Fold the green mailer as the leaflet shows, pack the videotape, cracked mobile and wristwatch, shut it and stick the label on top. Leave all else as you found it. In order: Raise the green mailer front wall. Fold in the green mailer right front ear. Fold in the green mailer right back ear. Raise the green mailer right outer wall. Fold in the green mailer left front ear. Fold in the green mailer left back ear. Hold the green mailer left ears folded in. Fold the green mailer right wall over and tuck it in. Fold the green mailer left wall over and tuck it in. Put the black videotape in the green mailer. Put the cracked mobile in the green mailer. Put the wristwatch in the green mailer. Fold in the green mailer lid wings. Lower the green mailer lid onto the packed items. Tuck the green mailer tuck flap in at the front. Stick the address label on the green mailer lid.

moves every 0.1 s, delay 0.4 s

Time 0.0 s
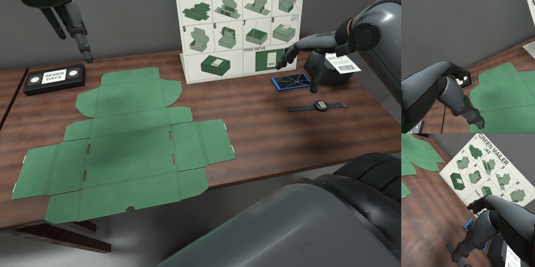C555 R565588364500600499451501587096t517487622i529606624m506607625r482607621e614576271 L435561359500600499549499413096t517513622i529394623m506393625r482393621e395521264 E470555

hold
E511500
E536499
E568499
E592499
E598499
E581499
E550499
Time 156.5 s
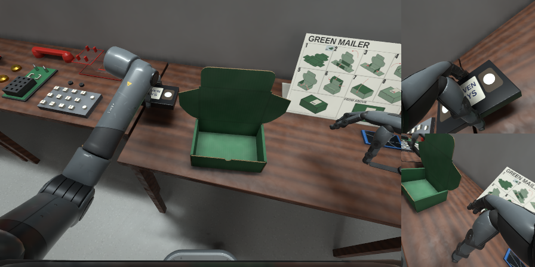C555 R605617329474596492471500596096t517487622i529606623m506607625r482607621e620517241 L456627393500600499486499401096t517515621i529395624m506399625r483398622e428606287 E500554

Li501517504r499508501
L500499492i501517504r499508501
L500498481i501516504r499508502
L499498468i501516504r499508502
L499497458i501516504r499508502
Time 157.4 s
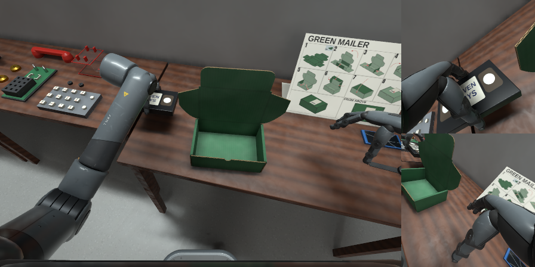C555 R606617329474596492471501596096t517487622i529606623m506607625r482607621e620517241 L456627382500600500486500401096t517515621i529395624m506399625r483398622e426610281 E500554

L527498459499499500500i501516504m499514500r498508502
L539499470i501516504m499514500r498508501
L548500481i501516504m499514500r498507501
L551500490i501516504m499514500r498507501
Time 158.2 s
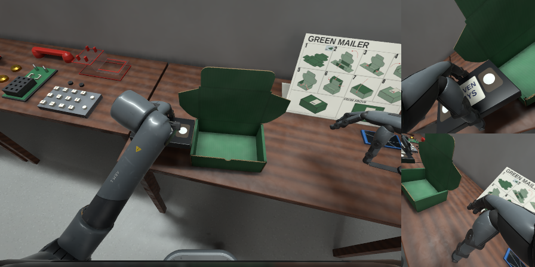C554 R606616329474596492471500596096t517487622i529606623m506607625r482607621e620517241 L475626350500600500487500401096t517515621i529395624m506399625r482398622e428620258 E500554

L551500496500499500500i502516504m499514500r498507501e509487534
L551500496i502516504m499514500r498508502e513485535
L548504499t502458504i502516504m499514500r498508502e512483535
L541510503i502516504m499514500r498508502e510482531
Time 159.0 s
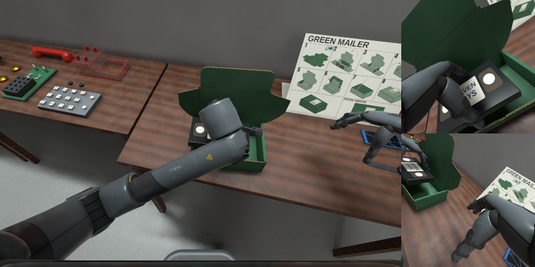C555 R605617329474596492471500596096t517487622i529606623m506607625r482607621e619517241 L518628346499600500488500401096t517515621i529395624m506399625r482398622e439611283 E500554

L499532501500500499500i502516504m499514500r498508501e497505493
L499526500i502516504m499514500r498508502e498504494
L500521500i502516504m499514500r498508502
L500517500i502516504m499514500r498508502
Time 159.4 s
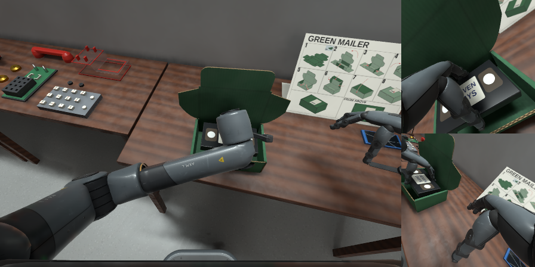C555 R606617329474596492471500596096t517487622i529606623m506607625r482607621e620517241 L526640349500600499488499401096t517515621i529395624m506399625r482398622e441606290 E500554

L499510500i502516504m499514500r498507501
Li502516504m499514500r498507501
Li502516504m499514500r498507501
L500500500i502516504m499514500r498507501
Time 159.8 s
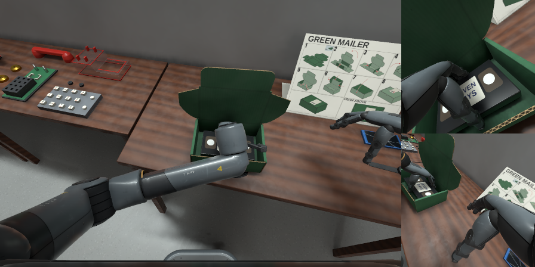C555 R606617329474596492471500596096t517487622i529606623m506607625r482607621e620517241 L526651349500600499488499401096t517515621i529395624m506399625r482398622e440608287 E500554

Rt500501500i500496501m500499500r500499500 L500501500t502462505i501514504m499513501r498507501
R508503504500502499500t500505502i499494502m500495500r500495500 Lt501483504i501506502m500506500r499503501
R520507509500504498500t500507502i500495501 Lt500501500i500499500m500500499r500499500
R530510514500506496500m500495500r500496499 L500493500m500499500
R535512516500508496500t500505501i500498500m500499500r500498499 L500484500t500501499i500498499m500499500r500498500
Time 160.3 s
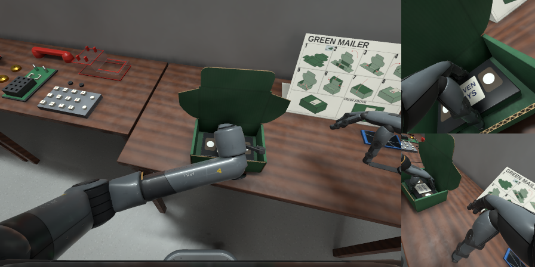C555 R606617329474596492471500596096t517487622i529606623m506607625r482607621e620517241 L526653349501600500488500401096t517515621i529394623m506398625r482398622e440609287 E500554

R538513517501509495500t500499500i500501500r500500499 L500474500t500501499i500497499m500498501r500497499
R541513519501509494500t500501500i500499500m500499500r500499500 L500466499i500496498m500497500
R542514519500510494500t500508502i500494501m500496500 L494460496t500499500m500495498r500497499e496495507
R543515519500510495500t500498500i500501500m500499500 L486459492i500498499e489495505
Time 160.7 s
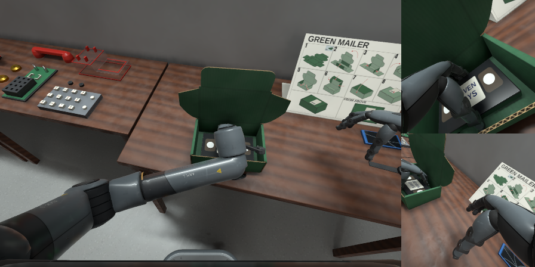C555 R613619333477597493476502597092t517493623i528599625m506602625r483601621e621520243 L526652349501600500488500401096t517517620i529394623m506397625r482397622e440609287 E500554

R543514520501510495500t500497499i500502499 L474465490500502500500t500498501m500497499r500497499e478498499
R542514520501510494500t500496499i500503499m500501500 L462474489500505500500t500499501e466500492
R541514519501510493500 L456484493499510500500m500499500e457498489
R542514519500509494500 L456490500499515501500
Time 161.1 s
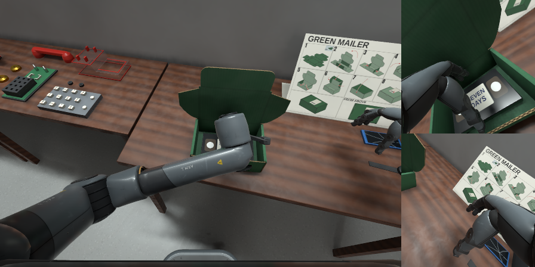C554 R631625341483598496490503599086t517496624i528597625m506600625r483600621e624529248 L525638349501600500488500401096t517518619i529394623m506394625r482394621e439607289 E500554

R541513519500509494500 L459494505500517501500i500497499
R539514519501509494500 L461495507500518500500t500499500
R535512517501508495500 L461494507500518500500t500499500
R530510514501507496500 L461494506500517500500
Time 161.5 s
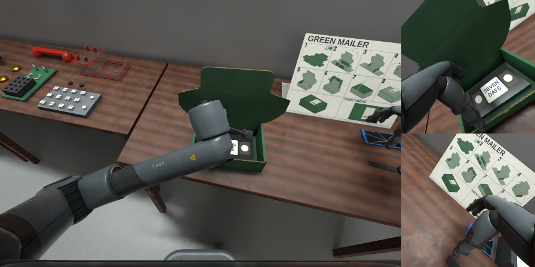C554 R647631348489599498503503600090t517494624i528599625m506600625r483600621e626540254 L513627345501600500483500401096t517516621i529394623m506391624r482391620e425606287 E500554

R520506509500505496500 L460494506499517500500
R508502504 L460494506499517500500
L460494506500518500500
L461494506500518500500
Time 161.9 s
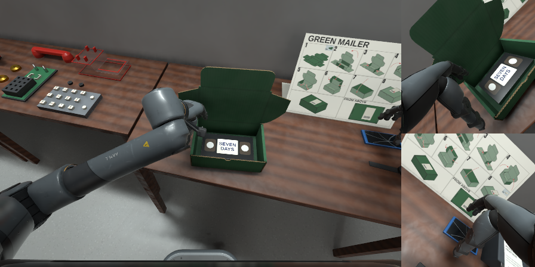C555 R667638357497600499517502598090t517494624i528600625m506600625r483600621e624552263 L493624347500600500455500411096t517515621i529392623m506391624r482391620e407601281 E500554

L462494506500517500500
L462495506500517500500
L465495506500516500500
L468495505500514500500
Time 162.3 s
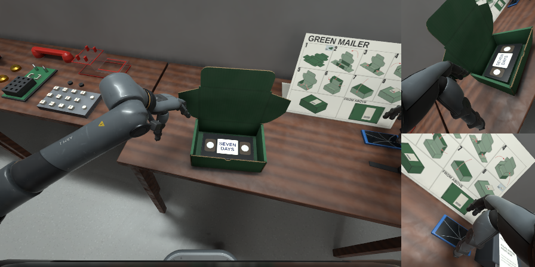C555 R672639359500600498522501598090t517494624i528600625m506600625r483600621e623556267 L476621350501600500433500426096t517515621i529391622m506391624r482391620e392591275 E500554

L479496503500510500500
hold
hold
hold
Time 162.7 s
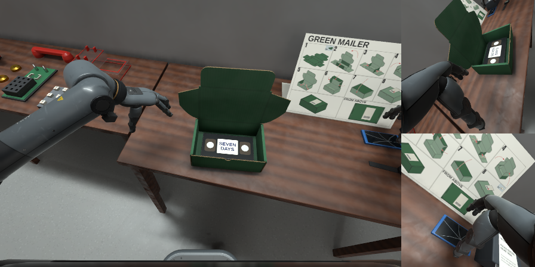C555 R672639359500600499522501598090t517494624i528600625m506600625r483600621e623556267 L460619353501600500417501445096t517515621i529391622m506391624r482391620e384581271 E500554

L500500500
hold
hold
R500498499
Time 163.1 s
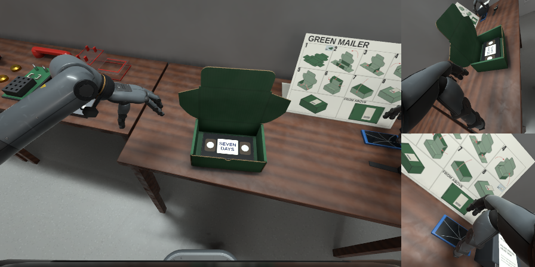C555 R672639359501600499522501598090t517494624i528600625m506600625r483600621e623556267 L455618354501600500412501452096t517515621i529391622m506391624r482391620e382579271 E500554

hold
hold
R499500500
hold
R500503500
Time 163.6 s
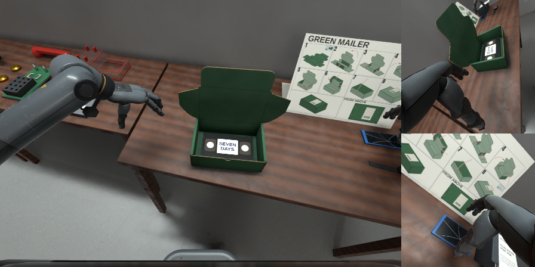C555 R672639359501600499522501598090t517494624i528600625m506600625r483600621e623556267 L455618354501600500412501452096t517515621i529391622m506391624r482391620e383579271 E500554

R501513500
R501523500
R501530500
R501531501
R500527501
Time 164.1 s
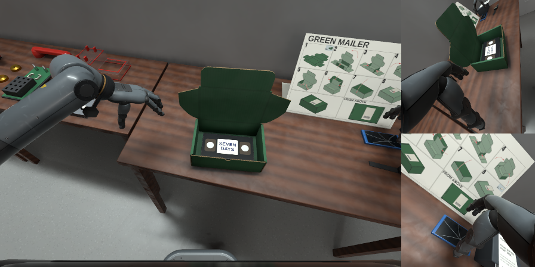C555 R672639359501600499522501598090t517494624i528600625m506600625r483600621e623556267 L455618354501600500412501452096t517515621i529391622m506391624r482391620e383579271 E500554

R500521500
R500510500
R500502500
hold
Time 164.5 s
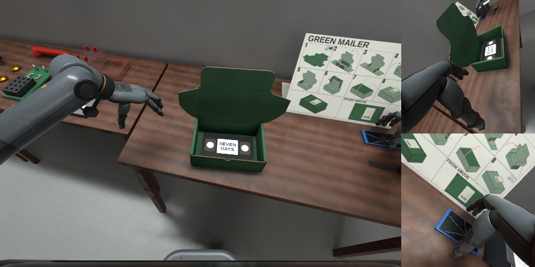C555 R672651359500600499521501598090t517494624i528600625m506600625r483600621e620565272 L455618354501600500412501452096t517515621i529391622m506391624r482391620e382579271 E500554

Rt500503500i500496500m500496500r500495500
Rt500504500i499495500m500495500r501494500
Rt500504500i500495500m500495500r501494500
Rt500503500i500495500m500494501r501494500
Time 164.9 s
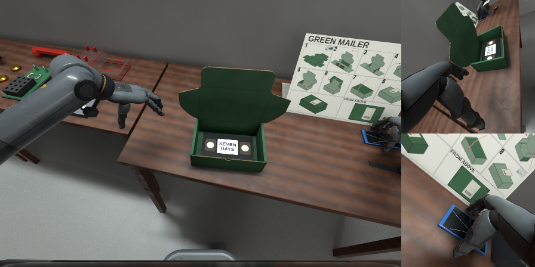C554 R673656359501600499521501598090t517494624i528600625m506600624r483600621e618569274 L455618354501600500412501452096t517515621i529391622m506391624r482391620e383579271 E500554

Rt500503500i500495500m500494501r501494500
Rt500503500i500495500m500495500r501494500
Rt500503500i500495500m500495500r500495500
Rt500503500i500495500m500495500r500495500
Rt500503499i500495500m500495500r500495500
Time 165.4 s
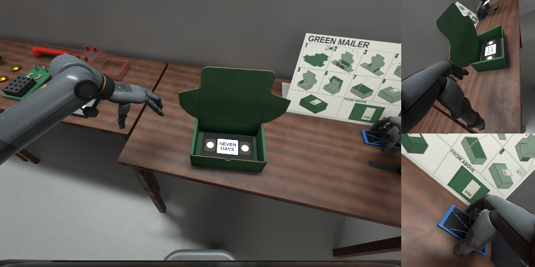C554 R673656359501600499521501598080t517499624i528593625m506597624r483592621e618569274 L455618354501600500412501452096t517515621i529391622m506391624r482391620e383579271 E500554

Rt500503500i500495500m500495500r500495500
Rt500504500i500495500m500495500r500495500
Rt500499500i500499500m500495500r500501500
Rm500495500r500501500
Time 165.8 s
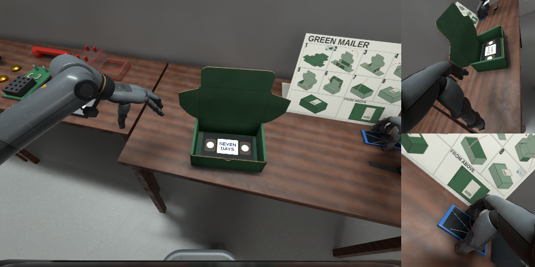C555 R673656359501600499521501598071t517502624i527587625m506592624r484585621e618569274 L455618354501600500412501452096t517515621i529391622m506391624r482391620e383579271 E500554

Ri500501500m500495500
Rm500495500
Rm500495500
Rt500503500i500499500m500499500
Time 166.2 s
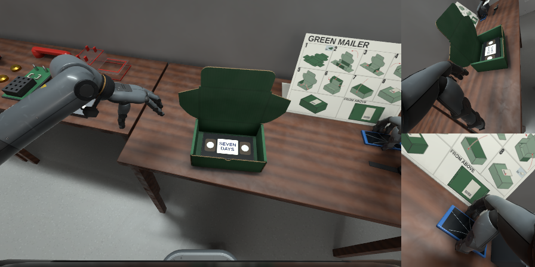C554 R673656359501600499521501598066t517503624i527584625m506587624r484582621e618569274 L455618354501600500412501452096t517515621i529391622m506391624r482391620e383579271 E500554

Rt500514500i499493500m500498500r500498500
Rt501524499i499488499m500495499r500497500
Rt501528498i499485499m500493499r500496500
Rm500492499
Rt501528497i499483498m500490498r500496500
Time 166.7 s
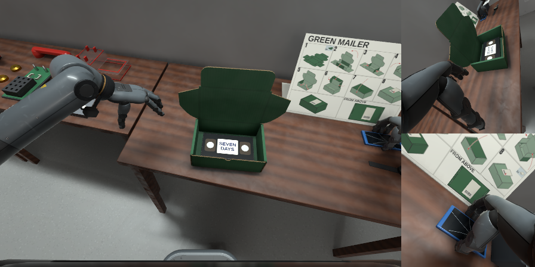C554 R673656359501600499521501598065t517502623i527584625m506583624r484583621e618569274 L455618354501600500412501452096t517515621i529391622m506391624r482391620e383579271 E500554

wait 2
R500490500e505490498
R500478499e510479491
R501464498
R499458497
